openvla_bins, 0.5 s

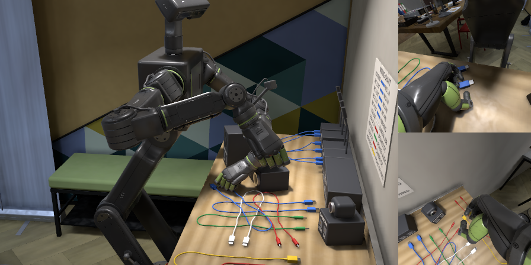R 218 76 1246, 39 64 66, 42 52 -75, 5, tips 18 32 106, 18 62 107, 7 43 74, -10 41 66, -21 39 59. L 105 205 1740, -20 72 66, 89 -15 43, 19, tips 17 -23 106, 17 -70 107, 6 -44 75, -10 -40 66, -21 -39 59. Base. Camera 794, 0 -94 -35

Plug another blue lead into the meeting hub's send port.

128 128 128 128 128 128 13 128 128 128 128 128 128 128 128 128 128 128 128 128 128 128 129 130 129 128 128 128 51 128 128 128 128 128 128 128 128 128 128 128 128 128 128 128 128 128 128
